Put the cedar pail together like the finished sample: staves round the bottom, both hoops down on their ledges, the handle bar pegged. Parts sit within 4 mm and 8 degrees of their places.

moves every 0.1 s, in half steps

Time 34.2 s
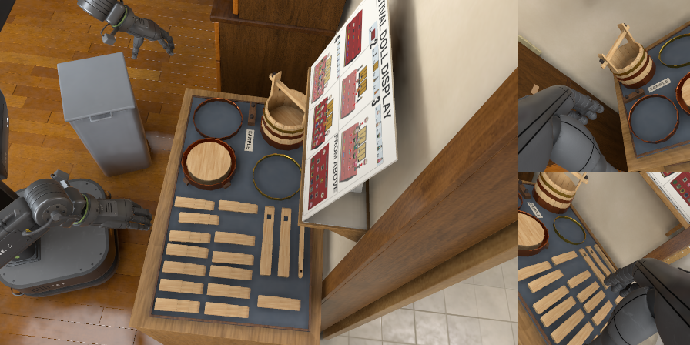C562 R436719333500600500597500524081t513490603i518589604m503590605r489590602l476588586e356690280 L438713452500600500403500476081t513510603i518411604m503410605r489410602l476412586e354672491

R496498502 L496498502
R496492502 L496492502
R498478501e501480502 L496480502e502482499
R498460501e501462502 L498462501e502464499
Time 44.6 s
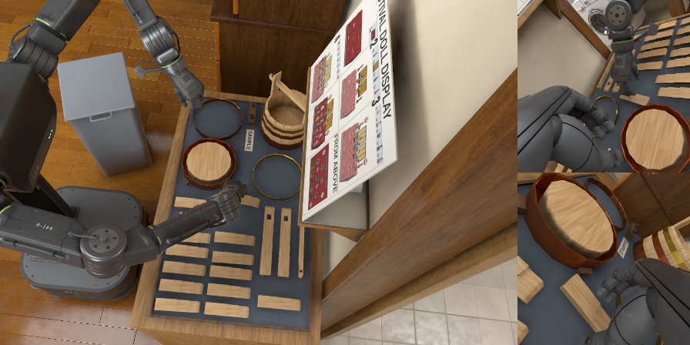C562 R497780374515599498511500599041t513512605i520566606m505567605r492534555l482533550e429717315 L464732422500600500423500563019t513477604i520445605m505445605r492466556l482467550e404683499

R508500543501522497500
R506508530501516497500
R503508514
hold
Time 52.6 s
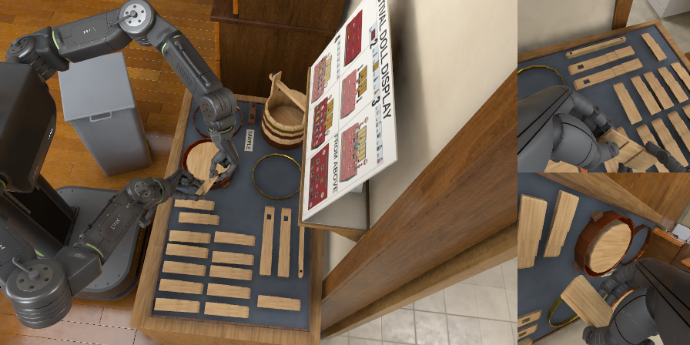C562 R474753367591542498480547586032t513518605i520563606m505563605r491536547l482535542e412691287 L484742375449571453416447511003t513469604i520454605m505453605r492466552l483466547e435688453

Rt500494500i500505500r500500503
Rt500495500i500503500m500502500r500498505l500499503 Lr500500498l500500498
Rr500499503l501498505
Ri500499500r501498503
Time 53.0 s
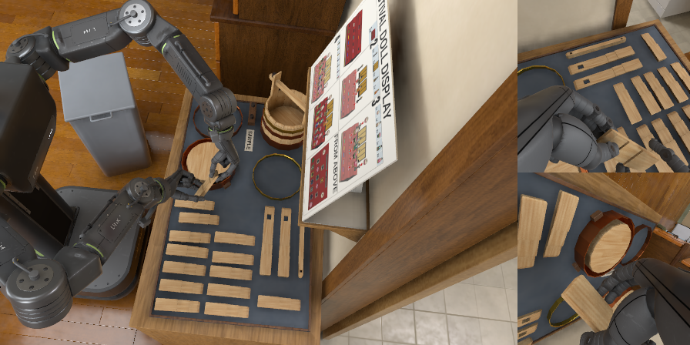C562 R474753367591542498480547586042t512512605i520567606m506567605r491534551l482534546e412691287 L484742375449571453416447511003t513469604i520454605m506453605r492466549l482466545e435688453

Rr501499503l500500502 Lr500499498l500499499
R491496500l500500501
R461482502501500502500r500500502l500500501
R428470504502502504500l501499502 L496500504501504497500
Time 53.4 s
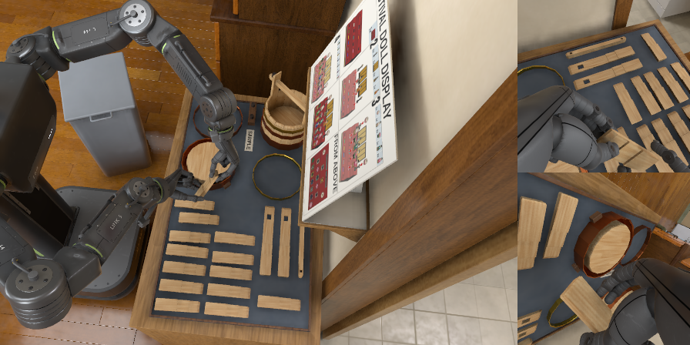C562 R472752367591542498480547586042t512512605i520567606m506567605r492533554l482533548e411690287 L484742375448571453416447511003t513469604i520454605m506453605r492466548l482465544e435688454

R419470507505508515500 L484500530501522484500
R429482511509514527500t500502500i500498500m500498500 L469500558504542471500r499499499l500500499e480494563
R459502516512520543500t500505500i500497500 L458502581503556461500e473494585
R485520519516526555500t500501500i500499500r500500501 L454504592504564458500
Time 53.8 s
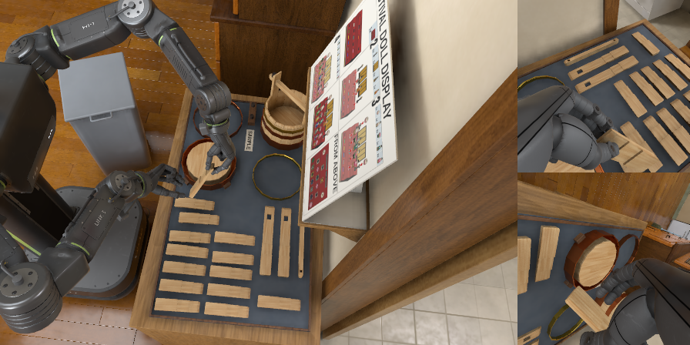C562 R461749368584554494480541589039t513514605i520565606m505565605r492533555l482533550e409686286 L480743382451579463413458526003t513469604i520454605m506453605r491465547l482465543e433687462

R503532519521530564500 L453504595505566455500
R512538519522534567500t500499500 L453504595505568457500
R513540518525534568500 L453502593505568455500
R514542520525534568500 L450504592505568457500
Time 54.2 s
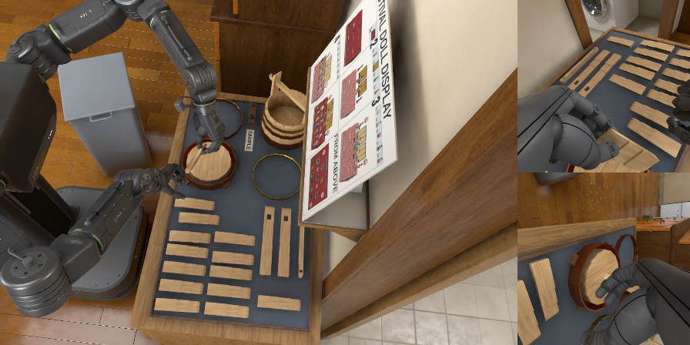C562 R461756371557581489485523596039t512514605i520565606m505565605r492533556l483533550e413685292 L474744398462591482421478557003t513469604i520454605m506453605r491465547l482465543e426689478

R515542517525534568500 L449504595506566454500e442526589
R515544517525534568500 L449506595507566456500e436528586
R514552515523532564500 L452506591505564457500e431530581
R511564513520528557500 L456510587505562462500
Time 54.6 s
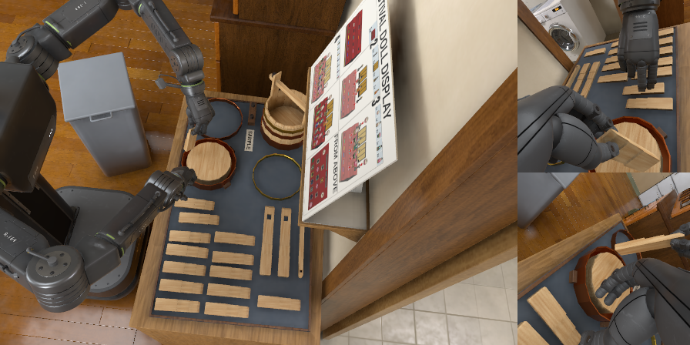C562 R463765374520598494499507600039t512514605i520565606m505565605r492533556l483533550e418695295 L466745414483598495444494583003t513469604i520454605m506453605r491465547l482465543e415694494

R507584510514520542500 L473514572504552467500
R504596504511512526500e518574518 L489522555504540476500
R501576502e512550514 L513530531504526485500
R499544498502504504500e506530508 L528534515503514492500
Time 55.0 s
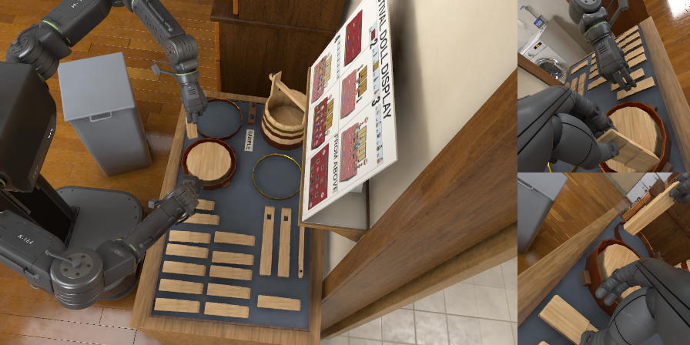C562 R464779375500600500507500600039t512514605i520565606m505565605r492533556l483533550e422707298 L464749425499600500466500594003t513469604i520454605m506453605r491465547l482465543e408699501

Re501510502 L527526504
hold
hold
hold
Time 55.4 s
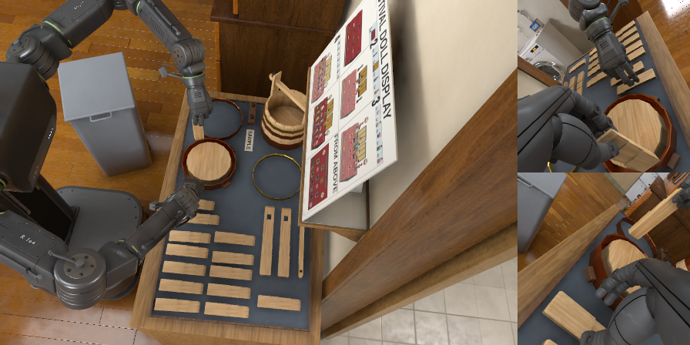C562 R463781375500600500508500600039t512514605i520565606m505565605r492533556l483533550e422708298 L468752425500600500468500595003t513469604i520454605m506453605r491465547l482465543e410700499

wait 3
L498498496
R499498498
hold
hold
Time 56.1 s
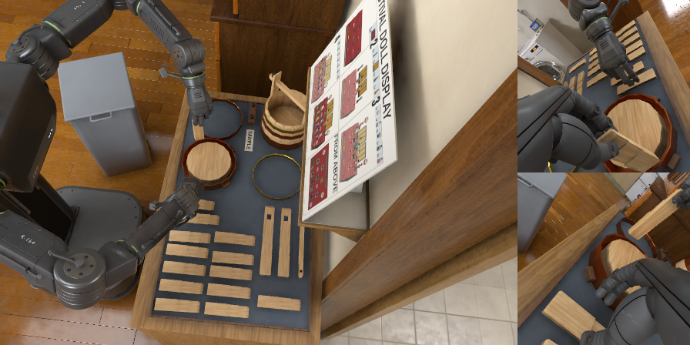C562 R464781375500600500508500600039t512514605i520565606m505565605r492533556l483533550e422708298 L468752425500600500468500595003t513469604i520454605m506453605r491465547l482465543e410700499

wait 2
R497504499 L502502499t502489496m499505498r500499500
R497508499 L504504500497500499500
R497512499 L507506501497498499500
R499512498 L508508503497498499500
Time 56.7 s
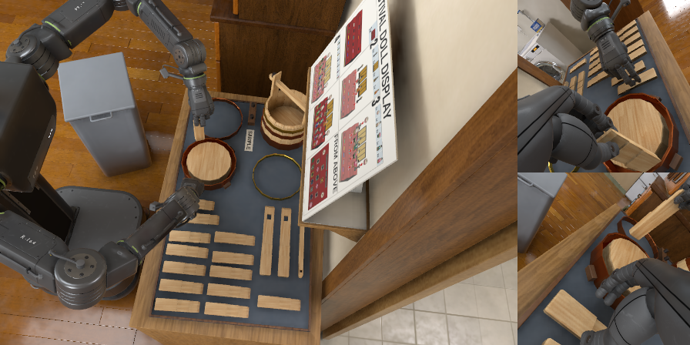C562 R464782375500600500508500600039t512514605i520565606m505565605r492533556l483533550e422709298 L469753425500600499468501595003t513469604i520454605m505453605r491464547l482465543e410700499

R497512499 L505508502497498499500
R497512499501500502500 L504510500
R497512499 L502510499
R497512499 L500512500
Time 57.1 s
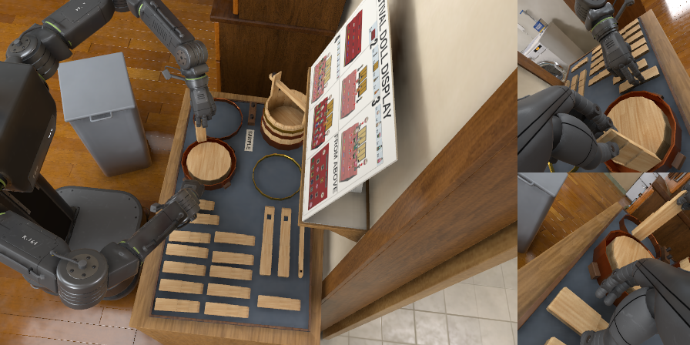C562 R464784375500600500508500600039t512514605i520565606m505565605r492533556l483533550e422711298 L470755425500600498467502594003t513469604i520454605m505453605r491464547l482465543e411701499

L498512501
L498512501
L499512498
L499510498
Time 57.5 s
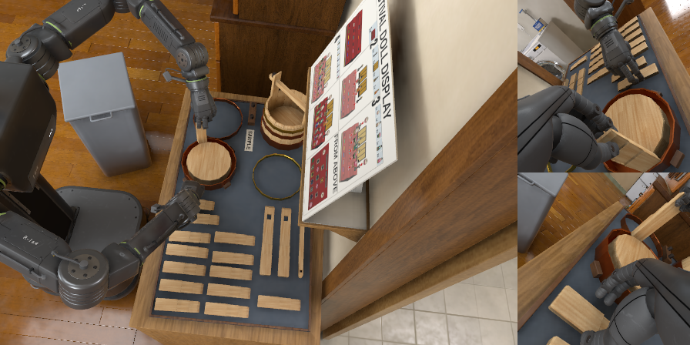C562 R463785375499600500508500600039t512514605i520565606m505565605r492533556l483533550e422712298 L470757426500600498467502594003t513469604i520454605m505453605r491464547l482465543e411702499

L499508498
hold
hold
hold
hold
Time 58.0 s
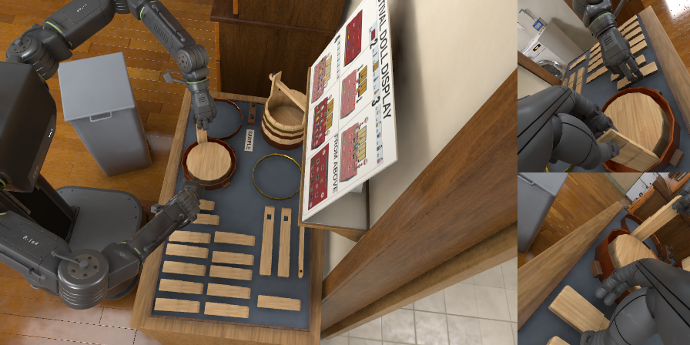C562 R463785375499600500508500600039t512514605i520565606m505565605r492533556l483533550e422712298 L470758426500600498467502594003t513469604i520454605m505453605r491464547l482465543e411703499

R498506496 L497508499
R498512496502498499500 L497518499
R498518496 L496528500
R497520499t500503500i500496500m500497500 L497528499t501492497i499505498m500504498
